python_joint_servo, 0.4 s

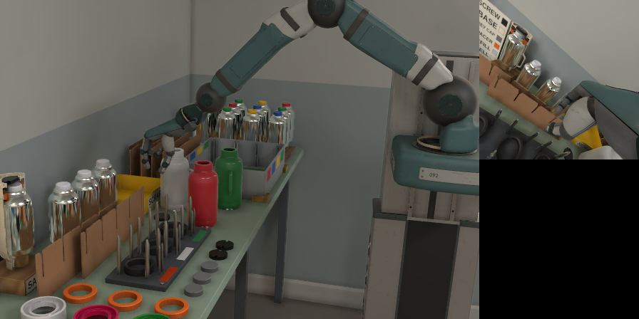R joints 96 49 87 -2 4, 8 -695 225, 3 -15 -99, -15 -98 14, 14, tips 15 26 125, 15 67 125, 6 43 75. Torso joints 744. Base. Camera 1481 -212 689, -95 -17 -27, -18 98 4
arm.servo_j([1.670, 0.863, 1.518, -0.031, 0.066])
arm.gripper.move(0.014)
arm.move_thumb(0.015, 0.026, 0.125)
arm.move_index(0.015, 0.067, 0.125)
arm.move_middle(0.006, 0.043, 0.075)
torso.move(0.744)
base.move(0.000, 0.000, 0.000)

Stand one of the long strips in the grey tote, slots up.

arm.servo_j([1.671, 0.848, 1.522, -0.019, 0.066])
torso.move(0.718)
base.move(0.000, 0.000, 0.001)
